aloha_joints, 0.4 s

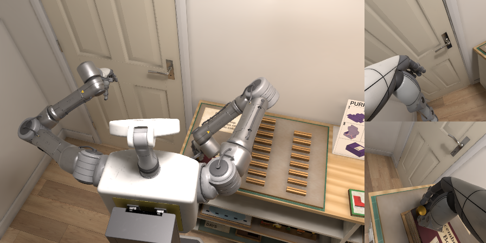R joints 91 40 -121 128 -163 55 -68, 449 -94 95, 1 0 -100, 86 51 0, 25, tips 15 30 134, 26 72 135, 6 70 136, -11 44 71. L joints 40 69 -19 131 60 -94 55, 585 336 397, 0 0 -100, -100 0 0, 104, tips 9 10 133, 25 -112 135, 7 -113 135, -11 -113 131. Torso joints 822. Base. Camera -467 -243 1523, 61 14 -78, 15 -99 -6
[0.689, 1.196, -0.324, 2.280, 1.050, -1.641, 0.957, 1.00, 0.009, 0.010, 0.133, 0.025, -0.112, 0.135, 0.007, -0.113, 0.135, -0.011, -0.113, 0.131, 1.592, 0.702, -2.104, 2.233, -2.850, 0.956, -1.195, 0.24, 0.015, 0.030, 0.134, 0.026, 0.072, 0.135, 0.006, 0.070, 0.136, -0.011, 0.044, 0.071, 0.822, 0.000, 0.000, 0.000]

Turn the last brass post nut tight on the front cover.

[0.688, 1.196, -0.324, 2.280, 1.048, -1.640, 0.957, 1.00, 0.009, 0.010, 0.133, 0.025, -0.112, 0.135, 0.007, -0.113, 0.135, -0.011, -0.113, 0.131, 1.560, 0.720, -2.076, 2.229, -2.844, 0.960, -1.236, 0.18, 0.015, 0.031, 0.134, 0.025, 0.070, 0.135, 0.007, 0.066, 0.136, -0.011, 0.043, 0.071, 0.822, 0.000, 0.000, 0.000]
